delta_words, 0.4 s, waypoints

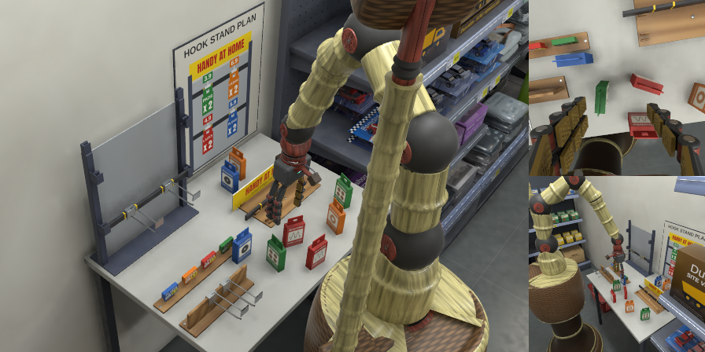R 127 1254 1300, -3 100 1, 71 1 70, 80. Camera 1447, 4 66 75, 100 -6 0

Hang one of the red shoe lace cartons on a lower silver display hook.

R right 100 down 52 near 24 tipnear 1 cw 2 tipright 2
